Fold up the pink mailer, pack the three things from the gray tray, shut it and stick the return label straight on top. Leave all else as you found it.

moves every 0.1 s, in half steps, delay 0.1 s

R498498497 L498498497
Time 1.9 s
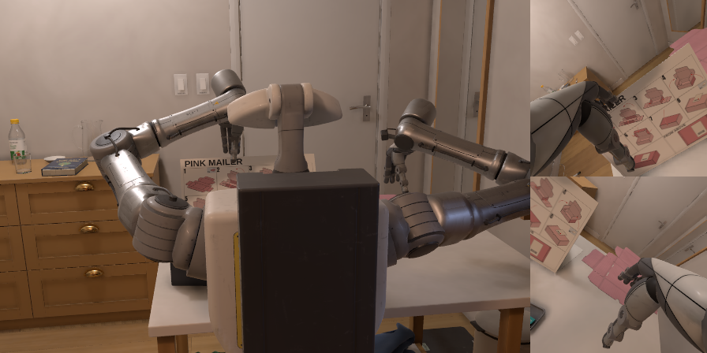C514 R590604626500600500492500600104t509490633i525612635m507613635r489613631e654587545 L477585647500600500508500400104t509510633i525388635m506387635r489387631e408569578

R498494497 L498496497
R499488498e498494504 L498488497e504490502
R499476498e498482504 L499476498e501480502
R498466497e498470504 L499466498e501470502
R498458497e498462504 L498458497e501462502
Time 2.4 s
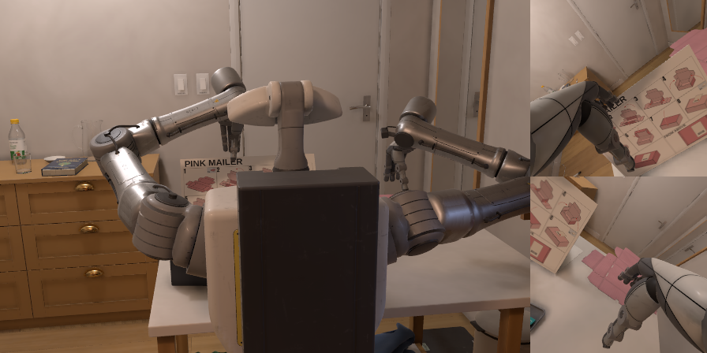C514 R590601626500600500492500600104t509490633i525612635m507613635r489613631e654583545 L477581647500600500508500400104t509510633i525388635m506387635r489387631e408565578

R498450497e497458507 L498450497e503456501
R499440498e496454508 L498440497e506450501
R499446498e496458508 L498446497e506456501
R499458498e497466507 L498458497e504466502
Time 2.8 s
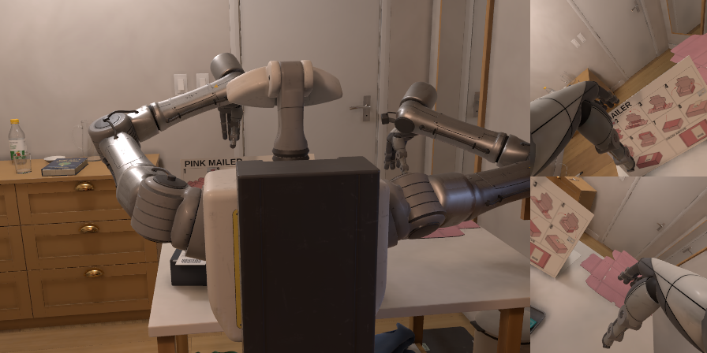C514 R590590626500600500492500600104t509490633i525612635m507613635r489613631e654573546 L477571647500600500508500400104t509510633i525388635m506387635r489387631e408555578

R498466497e498470504 L496466498e502470503
R498460497e498466504 L497462499e501464502
R498456497e498462504 L499460498e501460502
R498450497e497458507 L499452496e503456501
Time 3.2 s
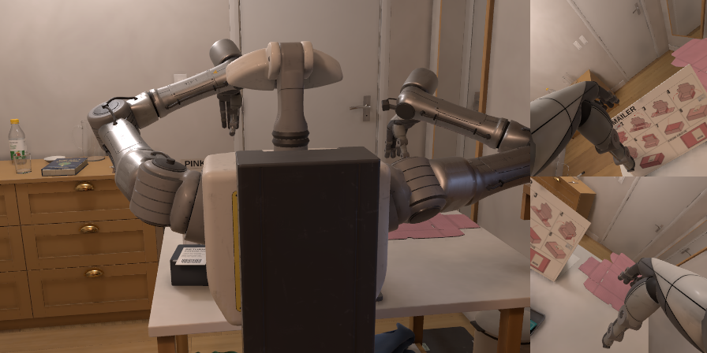C514 R590584626500600500492500600104t509490633i525612635m507613635r489613631e654567546 L476564647500600500508500400104t509510633i525388635m506387635r489387631e408549578

R498456497e497462507 L498456497e501462502
R499456498e499462506 L496456498e501462502
R499456498e498460504 L498456497e501458502
R499450498e498458504 L498452497e503456501
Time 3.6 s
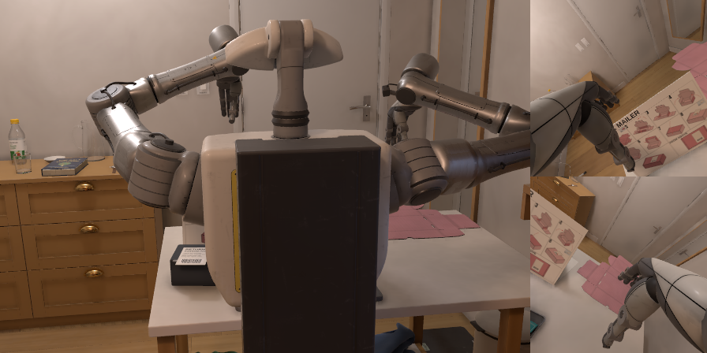C514 R590575625500600500492500600104t509490633i525612635m507613635r489613631e654559546 L476555647500600500508500400104t509510633i525388635m506387635r489387631e408540578

R498458497e497464507 L498458497e504464502
R498458497e497466507 L498460497e504464502
R498460497e497466507 L498460497e502464503
R498454497e498460504 L498456497e501458502
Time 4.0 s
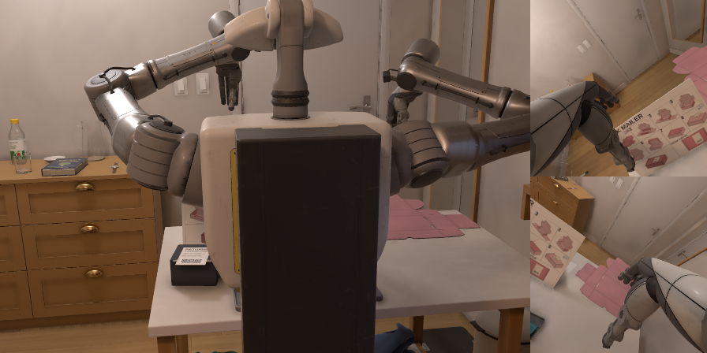C514 R590566626500600500492500600104t509490633i525612635m507613635r489613631e654550546 L477547647500600500508500400104t509510633i525388635m506387635r489387631e408532578

R498452497e498458504 L498454497e501456502
R498452497e498458504 L498454497e501458502
R498452497e497458507 L498452497e504456502
R498454497e497460507 L498452497e504456502
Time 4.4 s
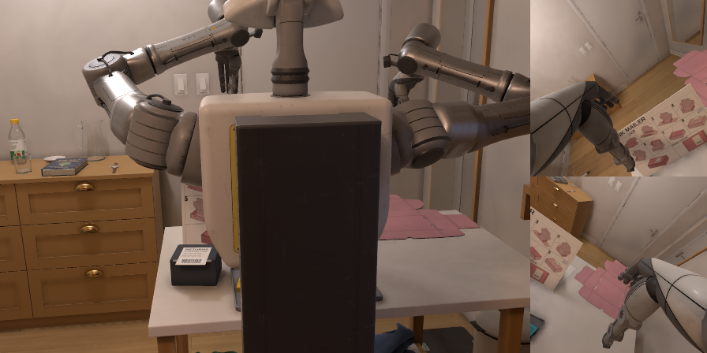C514 R590557626500600500492500600104t509490633i525612635m507613635r489613631e654541546 L477538647500600500508500400104t509510633i525388635m506387635r489387631e408523578

R499456498e498460504 L498454497e501458502
R498464497e499462503 L498464497e499462503
R498472497e499472503 L498474497e501472502
R498482497e498486504 L496484498e501486502
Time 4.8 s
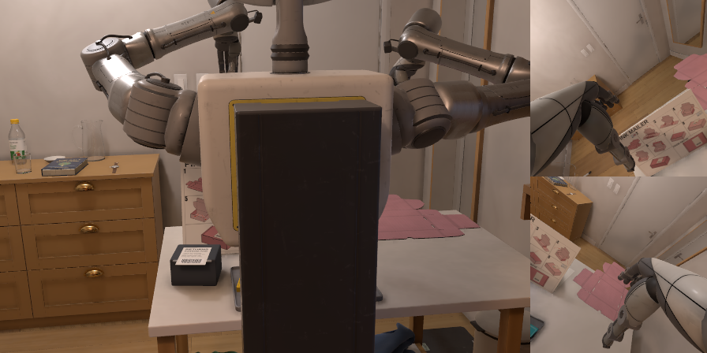C514 R590548626500600500492500600104t509490633i525612635m507613635r489613631e654532545 L477529647500600500508500400104t509510633i525388635m506387635r489387631e408514578

hold
hold
hold
hold
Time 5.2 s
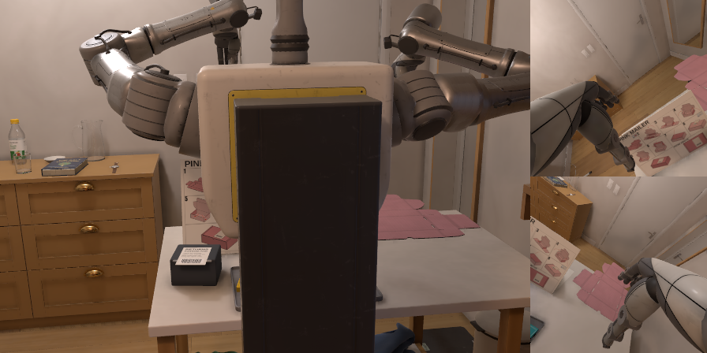C514 R590547626500600500492500600104t509490633i525612635m507613635r489613631e654529545 L476527647500600500508500400104t509510633i525388635m506387635r489387631e408512578

hold
B500498500
B500492500
B500482500
B500472500
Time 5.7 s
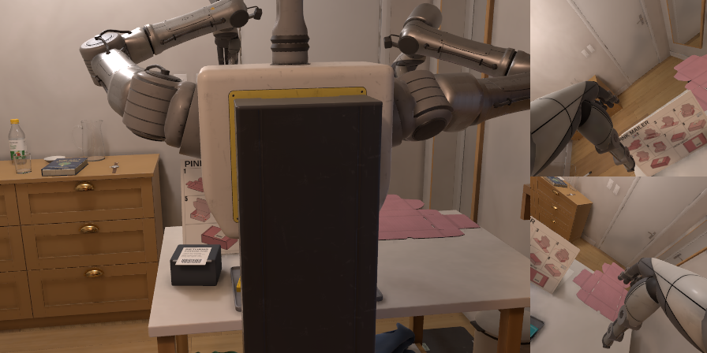C514 R591546626500600500492500600104t509490633i525612635m507613635r489613631e658529545 L477527647500600500508500400104t509510633i525388635m506387635r489387631e411512578

B500462500
B500454500
B500446500
B500441500
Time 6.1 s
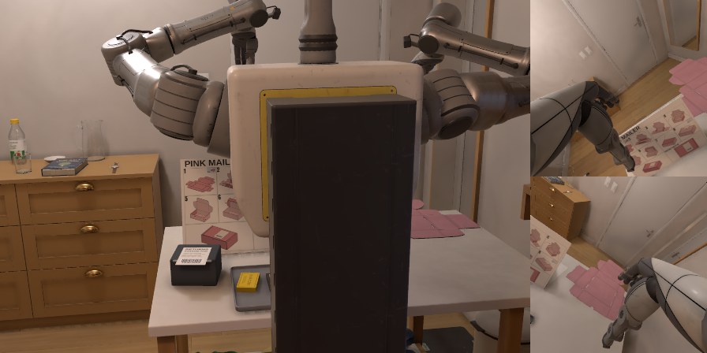C514 R608546627500600500492500600104t509490633i525612635m507613635r489613631e676529547 L494527649500600500508500400104t509510633i525388635m506387635r489387631e429512580

B500438500
L501498497 B500436500
B500435500
B500436500
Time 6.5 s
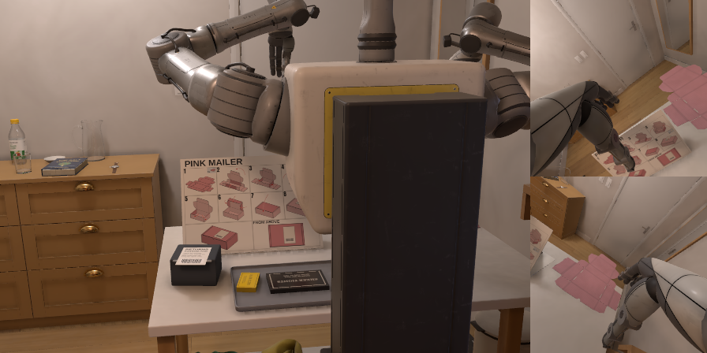C514 R634546629500600500492500600104t509490633i525612635m507613635r489613631e702529549 L521527651500600500508500400104t509510633i525388635m506387635r489387631e455512582

B500438500
B500443500
B500451500
B500459500
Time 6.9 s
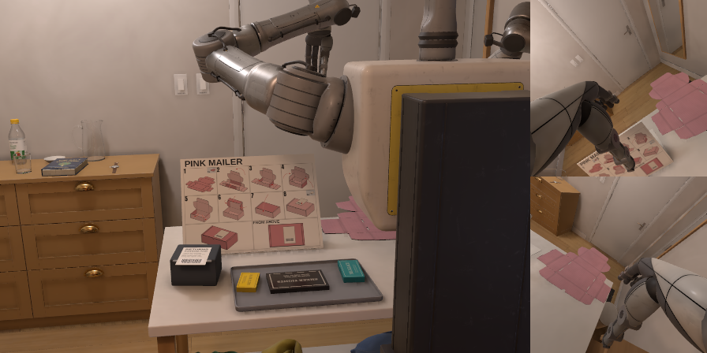C514 R656547631500600500492500600104t509490633i525612635m507613635r489613631e720529551 L543527653499600500508500400104t509510633i525388635m506387635r489387631e474512584

B500467500
B500477500
B500487500
hold
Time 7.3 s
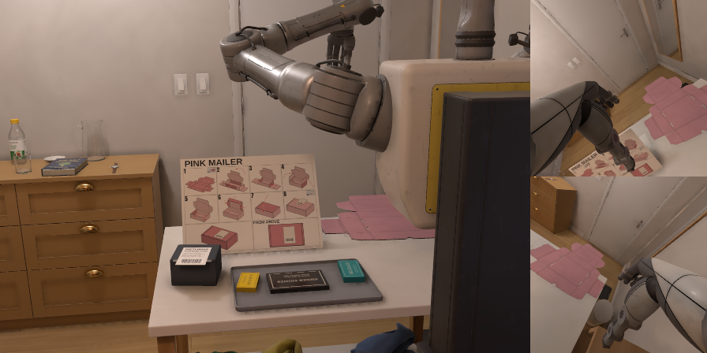C514 R670546632500600500492500600104t509490633i525612635m507613635r489613631e734529552 L557527654499600500508500400104t509510633i525388635m506387635r489387631e487512584

hold
hold
hold
hold
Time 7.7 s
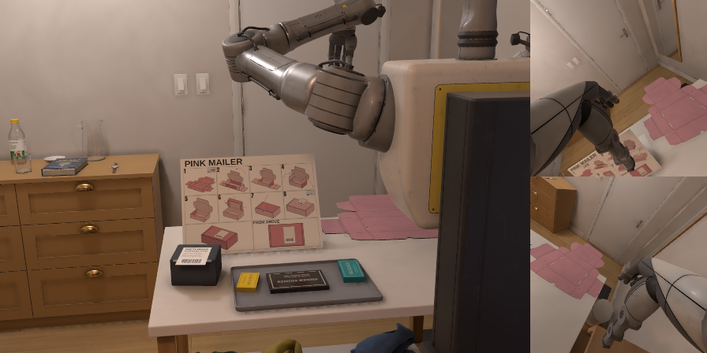C514 R670546632500600500492500600104t509490633i525612635m507613635r489613631e736529552 L557527654500600500508500400104t509510633i525388635m506387635r489387631e489512585

hold
hold
hold
hold
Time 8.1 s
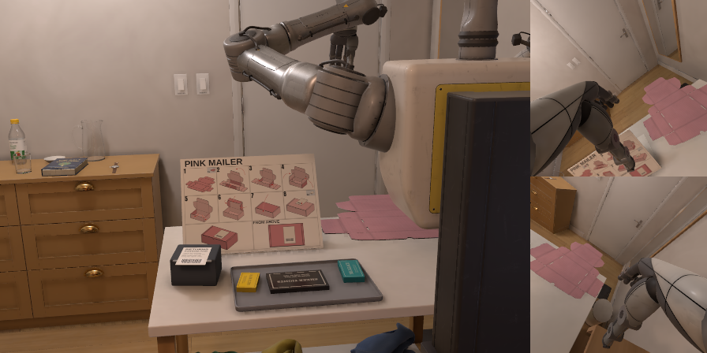C514 R671546632500600500492500600104t509490633i525612635m507613635r489613631e736529552 L558527654499600500508500400104t509510633i525388635m506387635r489387631e489512585

Rt500503501i500503499m500501500
Rt503523505i501514494m500509499r500503499
Rt510562501i503529483m499524495r498515495
Rt517592482i503535475m499540485r495528487
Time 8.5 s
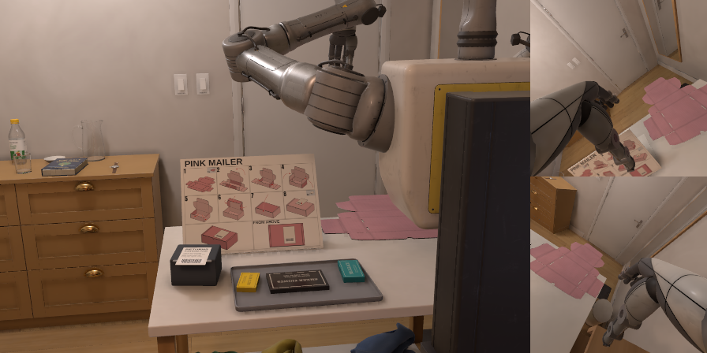C514 R671546632500600500492500600104t510496635i525617633m507615635r489614631e736529552 L558527654500600500508500400104t509510633i525388635m506387635r489387631e489512585

Rt517585468i503530474m498536482r494535479
Rt513557466m499522486r495521486
R498498497i501507492m499513488r497511491
Ri500503496r498507493
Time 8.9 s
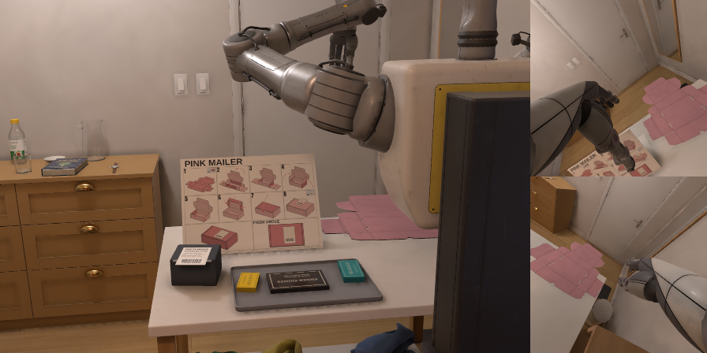C514 R671546632500600500492500600044t528595611i528652608m505658618r483650612e736529552 L558527654500600500508500400104t509510633i525388635m506387635r489387631e489512585

hold
Lm500501500
Li497500500m499516499r500509501
Li494500500m498543486r499540495
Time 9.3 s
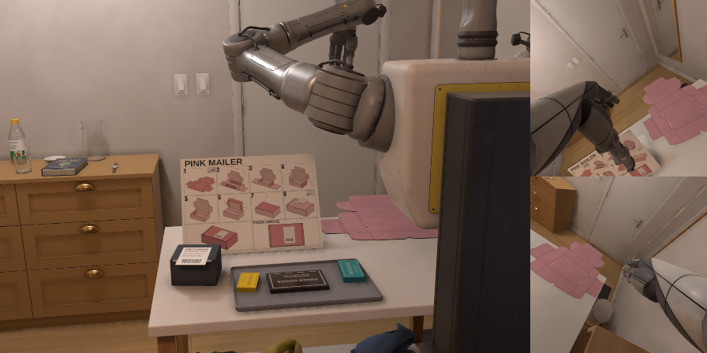C514 R671546632500600500492500600038t530604602i528652609m505665611r481656606e736529552 L558527654500600500508500400104t509510633i525388635m506388635r489387631e489512585

Li493500500m500558462r500566467
Li495500500m501545450r500555446
Li497500500m502521462r502527452
Lm501505482r501505475
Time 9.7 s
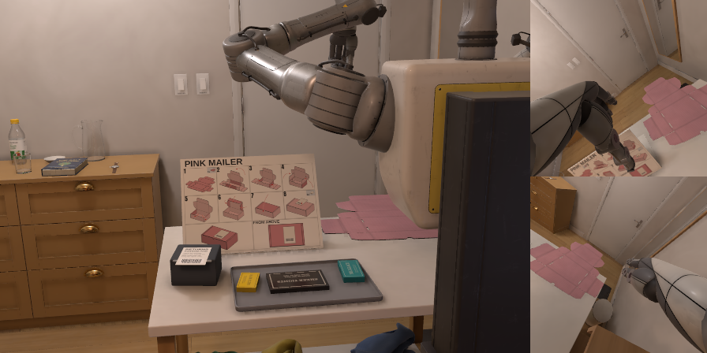C514 R671546632500600500492500600038t530604602i528652609m505665611r481656606e736529552 L558527654500600500508500400074t509510633i517388634m506451591r489456589e489512585

Lm500501494r501500491
Lr500499495
R492510503500498500500 L503512498t501495501i500503501m500500499
R483534514499494498500 L515536497502502499500t502491501i500507501r500500498
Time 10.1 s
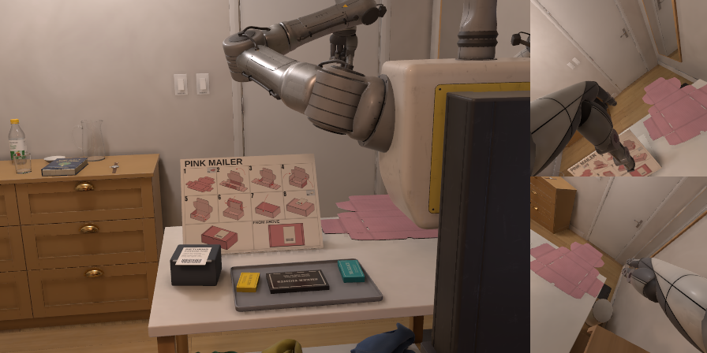C514 R671546632500600500492500600038t530604602i528652609m505665610r481656606e736530552 L558527654500600500508500400073t509510633i516389635m506453580r489456573e489512585

R472562526497488499500 L526564499503504501500t502489500i500509500
R463582538497486499500i501503496 L534588501504504499500t502490500i500510500
R459592543497484499500 L540600502504504499500t502490499i500509499
R457596544498482497500 L543602499506504498500t502490496i500510496
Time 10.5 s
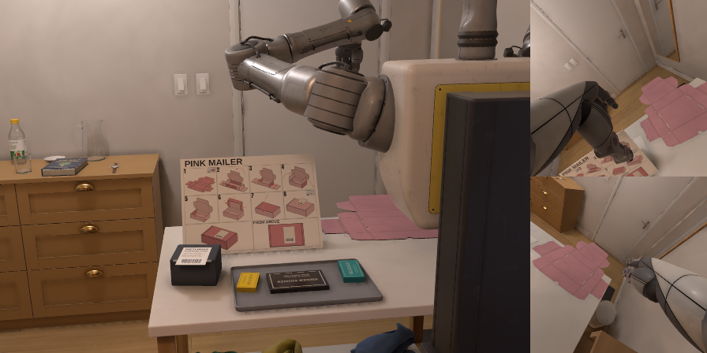C514 R665560639500600498483502599038t530604602i528652609m505665610r481656605e731541559 L564542654500600502506502400054t511497634i517401636m507453580r489457571e491522587

R456594542498482497500 L542600498506504498500t503490492i500511492e517560510
R455596541499482498500 L541602496504504499500t503490490i500510490
R456594542499482498500 L540600499504504499500t501493497i500502500
R459594543499484498500 L542600501506506498500t501489499i501510499m500500497r500500498
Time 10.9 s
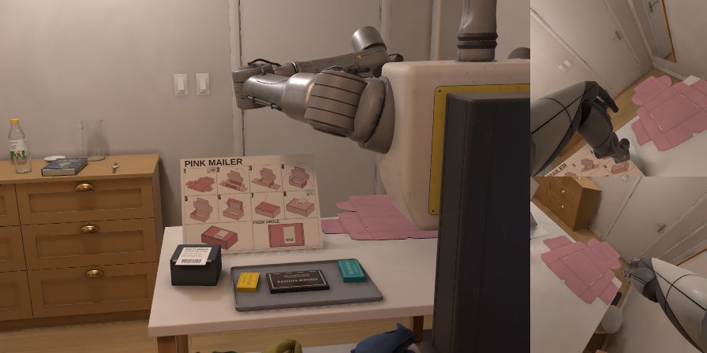C514 R658578647502600495472505596038t530604601i529652609m505665610r481656605e726551565 L572560655500600505503505400035t514484626i517414628m507453580r489457571e493531589

R459596543499484498500 L542602501507506500500t500501500i500502497m501500500r500499500
R456596542499482498500 L540602499507504500500t500501496m500500501r500500501e531564503
R456596542499482498500 L542602498506504498500t499502499i499497500r500500501e532562500
R456594542500482500500 L540600499506504498500t500490498i501509498m500500498r500500498e532564497
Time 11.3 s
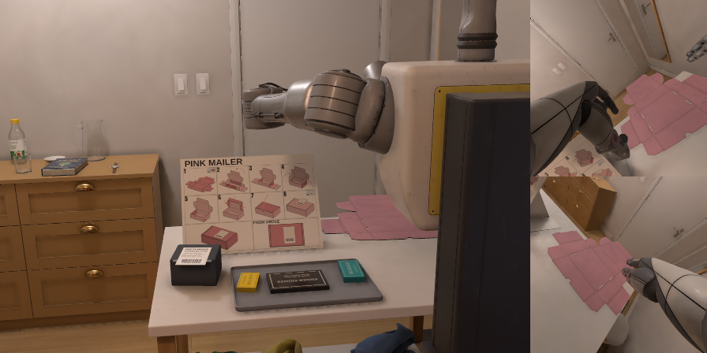C514 R649598656504600493461508592038t530604601i529652609m505665610r481656605e717562572 L581582656500600509500509400028t514480624i517419625m507453580r489456571e499545590

R458596541500484500500 L540602499504504499500t500500499i500500499m499500500r499500500e537566497
R457594544499484498500 L542600501506506498500t500497500i501504498m500500499r500500499e537564494
R458594545499482498500 L542602501506506498500t499506499i499494499m500500501r500500501e540564492
R457592544499482498500 L539602500506504498500e542560491
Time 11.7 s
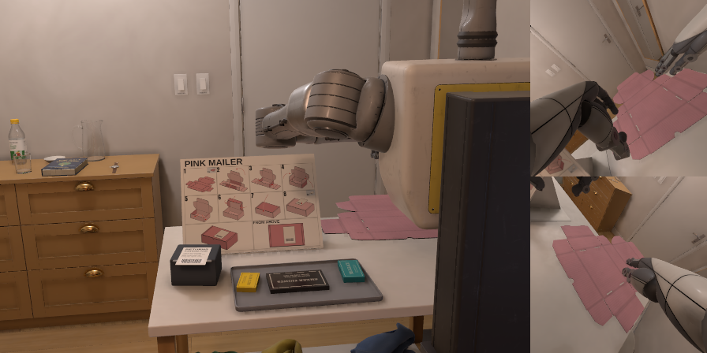C514 R640621666506599491448511585038t530604601i529652609m505665610r481656605e701572580 L591605656501599512496512401024t515477623i517421624m506453579r489456570e508561589

R459594543499484498500 L540602499506504498500i499496500m500500501
R459594543499484498500 L540600499506504498500t500501500
R463588538500484500500 L536588500506504498500
R470580530502488499500 L529570500504504499500
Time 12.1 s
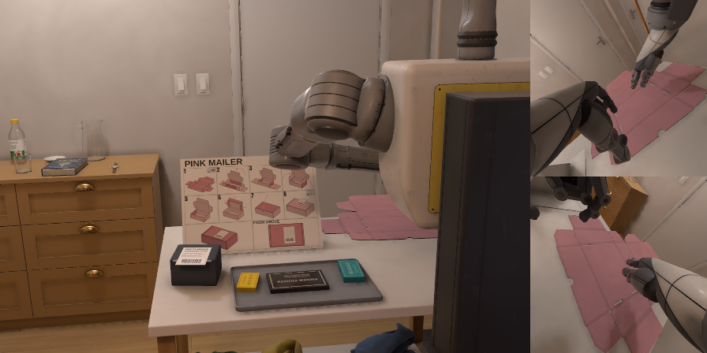C514 R631641676508599488438514577038t530604601i529652609m504665610r481656605e685578587 L600627657501599515493515401030t514481622i516417623m507453580r489456571e517573586

R481568518502494499500 L517544500504502499500e526522492
R492556506 L506520498
R499544498
R501540497
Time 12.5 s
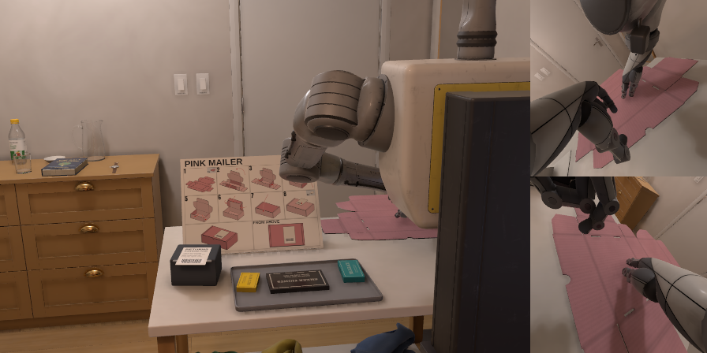C514 R628654679509599488435515575038t530604601i529652609m504665610r481656605e676580589 L604635657501598517492517402030t515481622i516417623m507453580r489456571e521576585

R501532497
L499498498
hold
Ri500502497m500496505
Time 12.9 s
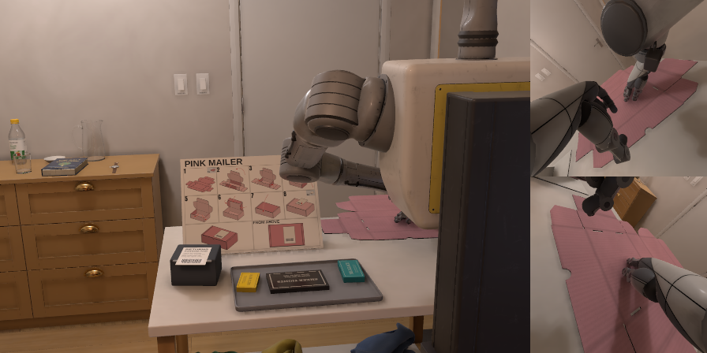C514 R628659679507599492435511575041t530604601i529653607m505669606r481657605e675583587 L604634657502598518492518402030t515481622i516417623m507453580r489456571e521576585

R499510496494500495500i500502496m500495506
Ri500502496m500494507
Ri500502496m500494508r500500499
Ri500502495m500493508r501500500
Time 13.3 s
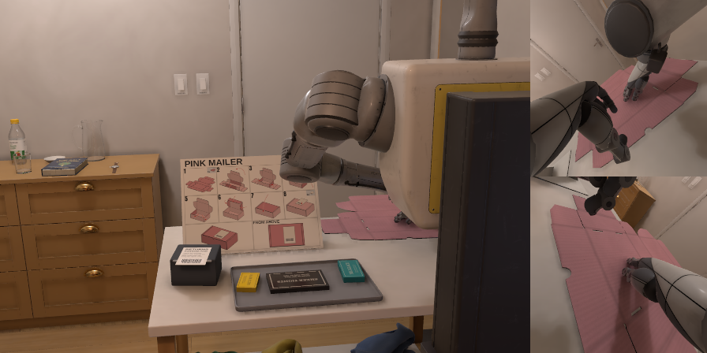C514 R628659680506600493435509575041t530604601i529654606m505669606r481657605e675584587 L604635657502598518492518402030t515481622i516417623m507453580r489456571e521576585

Rm500492509
Ri500501496m500491510 L497498499
Ri500501500
Ri500500502
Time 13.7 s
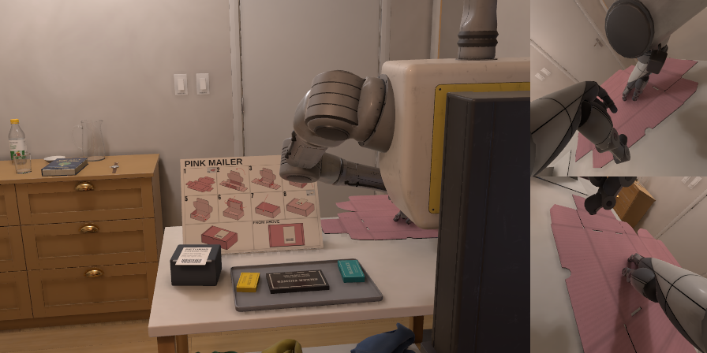C514 R628659680507600493435509575041t530604601i529655602m505669606r481657605e675584587 L604635657502598518492518402030t515481622i516417623m507453580r489456571e521576585

Rm499490511r499500500 L497498499
hold
R499508496i500499501m499489512
L499498498
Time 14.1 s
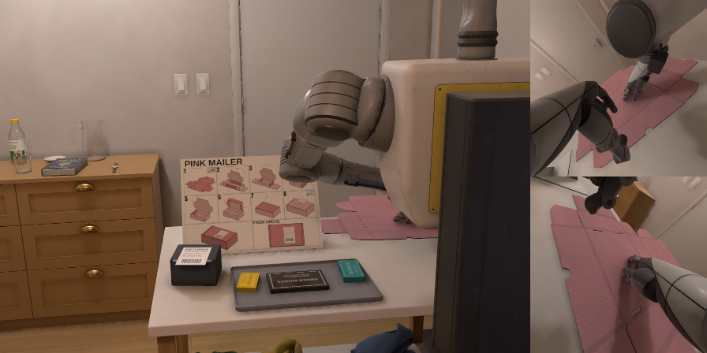C514 R628659680507600493435509575041t530604601i529655604m505668607r481657605e675584587 L603635657502598518492518402030t515481622i516417623m507453580r489456571e520576585

Rm500489512e484498516 Le499506503
R501508494m500488513e490506514 Le497512507
Re493512515 Le496516508
Rm500487514e493514515 L498496501e496516508
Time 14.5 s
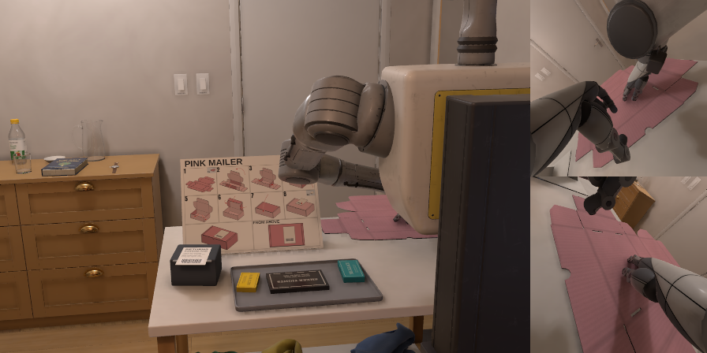C514 R628659680506600494435509575040t530604601i529655605m505668608r481657605e677585587 L604635657502598518492518402030t515481622i516417623m507453580r489456571e520577586

Re495518513 Le496518508
R500508493m499487514e495520513 Le495518511
Rm500487514e493518515 Le497518509
R503510493e491516516 Le497518507
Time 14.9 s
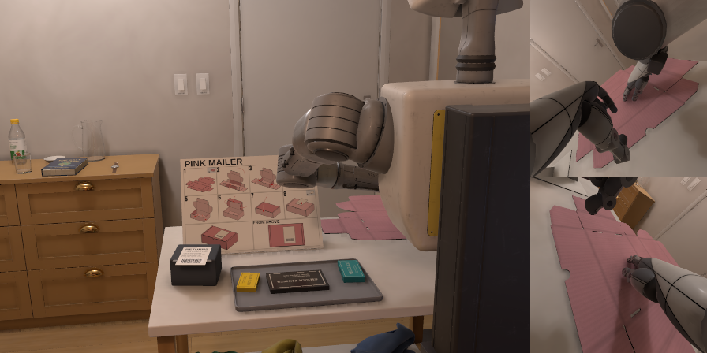C514 R628659680506600494435509575040t530604601i529655605m504667609r481657605e680590588 L603634657502598518492518402030t515481622i516417623m507453580r489456571e519581587

Rm501486513e489514515 Le497516507
R503512493m501486513e486510515 L497500499e499512506
Re481504515 Le501508504
R502500499500500500500 L500502500
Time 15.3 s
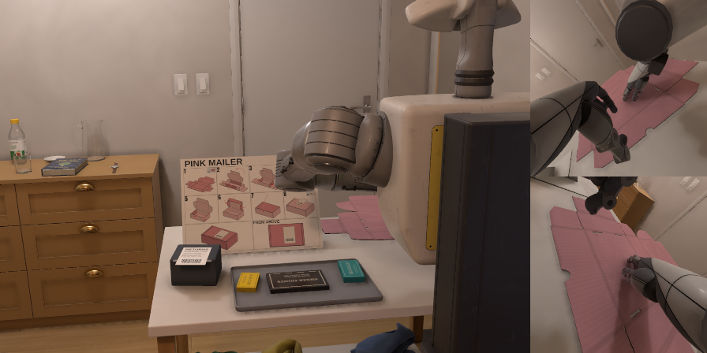C514 R627658680506600494435509575039t530604601i529655605m504665610r481657605e683594588 L603633657502598518492518402030t515481622i516417623m507453580r489456571e517583589

hold
hold
R502502496499500498500
Rm502490509
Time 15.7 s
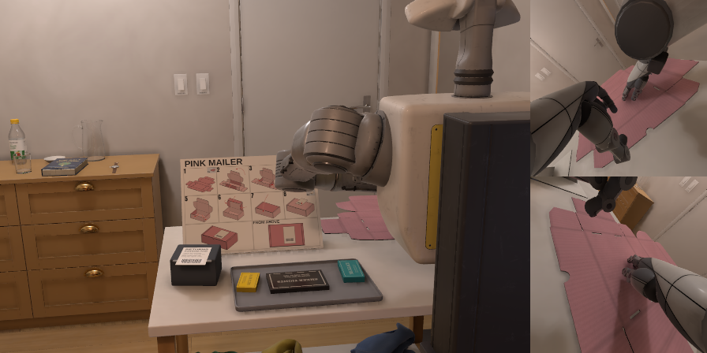C514 R627657680505600496435507575037t530604601i529655605m504660615r481657605e683594588 L603634657502598518492518402030t515481622i516417623m507453580r489456571e518583589

R504498495497500499500m502493507
R504482495497500499500
R507466500
R507460517497506499500m501502498 L506498498
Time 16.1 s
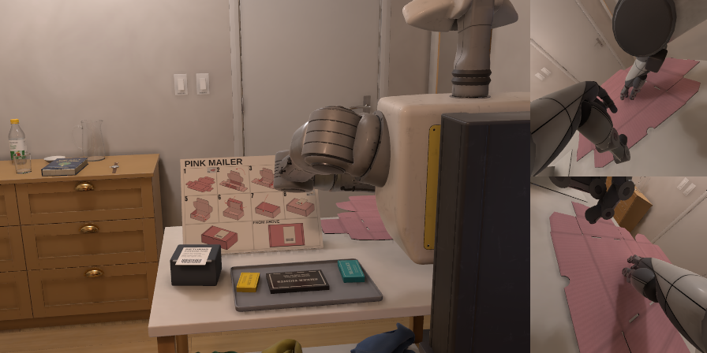C514 R626655680505600496435506575034t530604601i529655605m505655621r481657605e684594587 L602634657502598518492518402030t515481622i516417623m507453580r489456571e518584588

R494468533497514499500m499508493
R481482550499520498500m499509491
R475494556502524499500m499507492
R481512542502518499500m500504495
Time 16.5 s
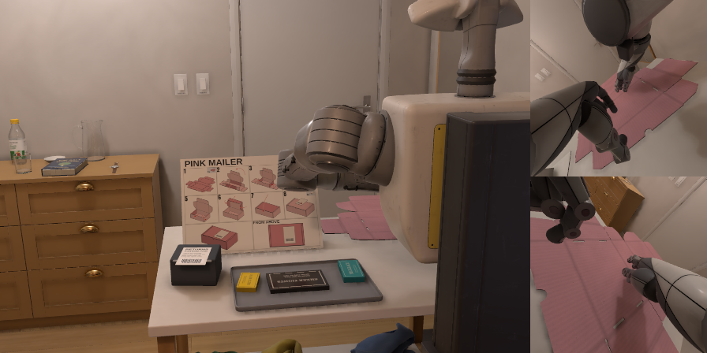C514 R626650688505600494443508582038t530604601i529655605m505662614r480657605e679590591 L604634657501598518492518402030t515481622i516417623m507453580r489456571e518583589

R490528524502510499500
R497536507
R500532500
R499520496
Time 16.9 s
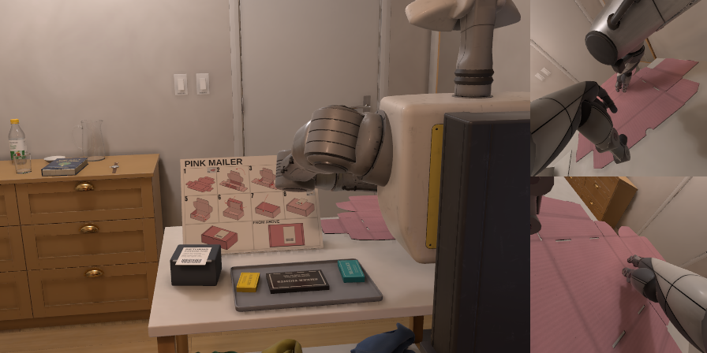C514 R624657693505600494449508585039t530604601i529655605m505665610r480657605e667590594 L604634657502598518492518402030t515481622i516417623m507453580r489456571e518583589

hold
hold
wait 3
R499496496
R498494494
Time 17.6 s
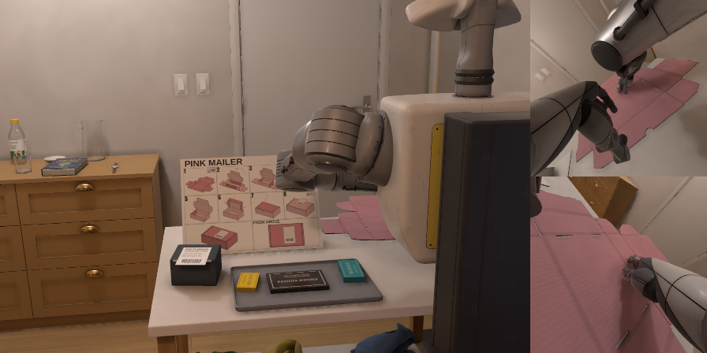C514 R623658693505600494449507585039t530604601i529655605m505665610r480657605e667591594 L603634657502598518492518402030t515481622i516417623m507453580r489456571e518583589

hold
R497496495
hold
hold
R499506496
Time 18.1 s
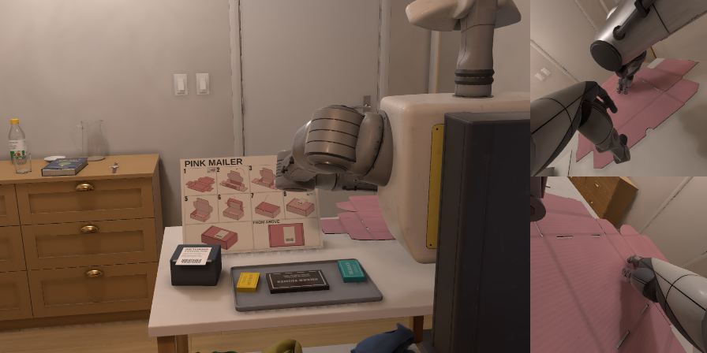C514 R623658693505600494449507585039t530604601i529655605m505665610r480657605e667591594 L604634657502598518492518402030t515481622i516417623m507453580r489456571e518583589

R499514496
R499518496
R499518496
hold
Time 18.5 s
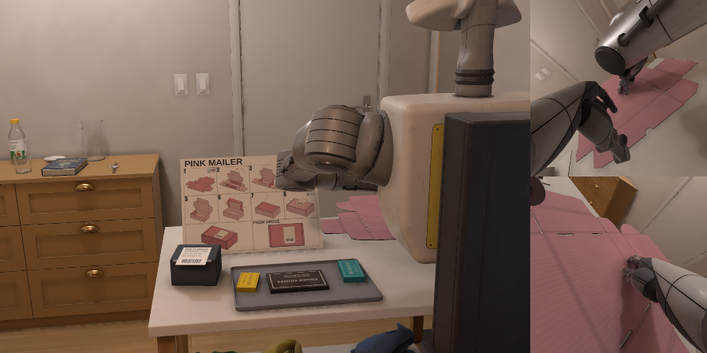C514 R623660693504600496449506586041t530604601i529655605m505668607r480657605e667592594 L604634657502598518492518402030t515481622i516417623m507453580r489456571e518583589

R499510496
hold
Rm499496505
Rm499495506 L498504501
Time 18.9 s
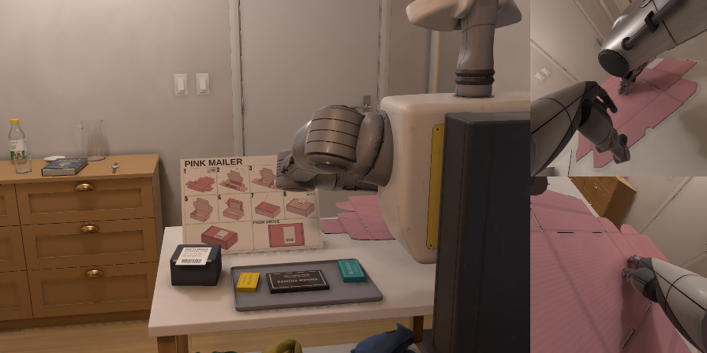C514 R623661693504600497448504586041t530604601i529655604m505669606r480657605e667593593 L604634657502598518492518402030t515481622i516417623m507453580r489456571e518584589

L502526506
Rm499495507 L506554515
Rm499494507 L514576524
Rm499493509 L520584530e550536488
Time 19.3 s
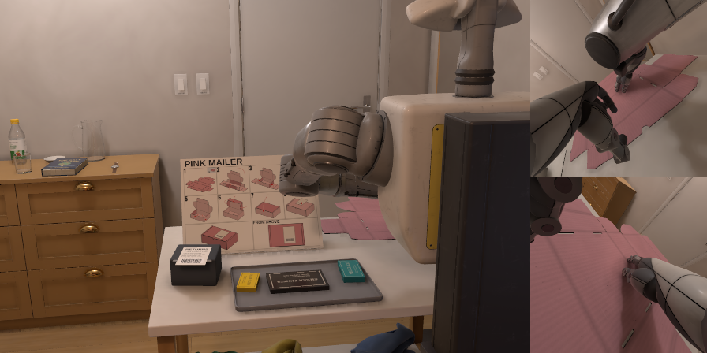C514 R623660693504600497448504586041t530604601i529655604m505669606r480657605e667593593 L605644660501599517492517402030t515481622i516417623m507453580r489456571e522588587

Rm499494507 L516574523e544528489
Rm500493508 L506552515
L499530513
L496516515
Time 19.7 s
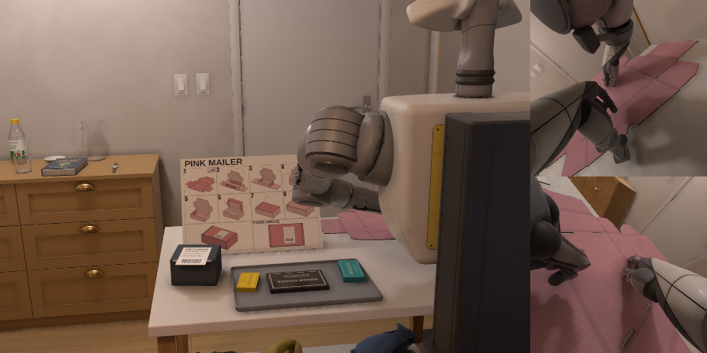C514 R623660694503600498448504586041t530604601i529655604m505668607r480657605e667593593 L607656665501599517492517402030t515481622i516417623m507453580r489456571e529593585

Rm499491510 L497506517
L497504517
Rm500490511 L496504512
L496504508
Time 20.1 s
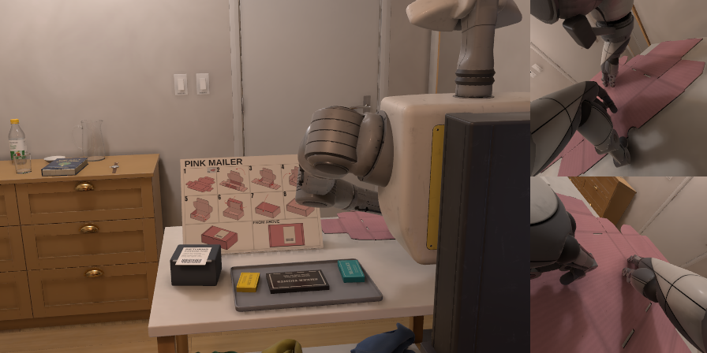C514 R623660693504600497448504586041t530604601i529655604m504668607r480657605e667593593 L607656667502599517492517402034t514485622i516417623m507453580r489456571e530593585

Rm501489511 L496502505504500499500t501494501
Rm501489512 Lt501492501
Rm501488512 L497500502507500500500t501491501
Rm501488513 L496500501507500500500t502490500
